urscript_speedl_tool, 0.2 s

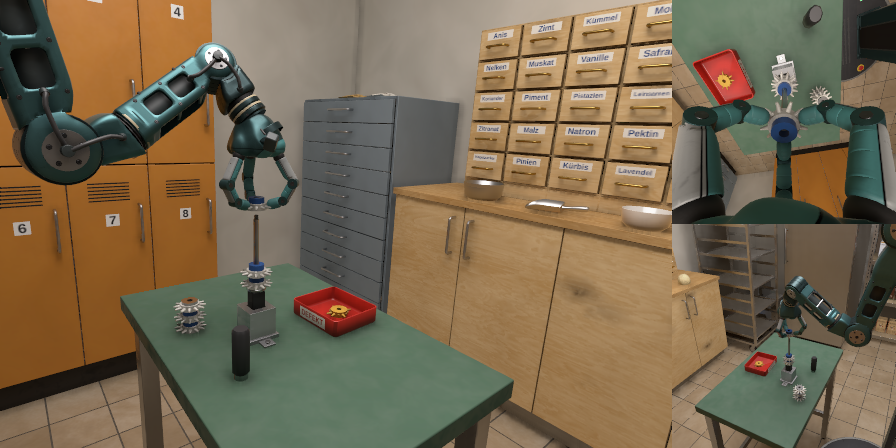R -135 144 711, 0 100 0, -100 0 8, 37, tips 0 -27 137, 23 13 137, -23 13 137. Base. Camera 391, 1 23 97, 100 -4 0

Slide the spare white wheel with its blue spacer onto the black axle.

speedl(in_tool([-0.001, 0.000, 0.074, 0.00, 0.00, 0.00]), a=5)
rq_move(216)
set_thumb([0.000, 0.000, 0.000])
set_index([0.000, 0.000, 0.000])
set_middle([0.000, 0.000, 0.000])
set_base([0.000, 0.000, 0.00])
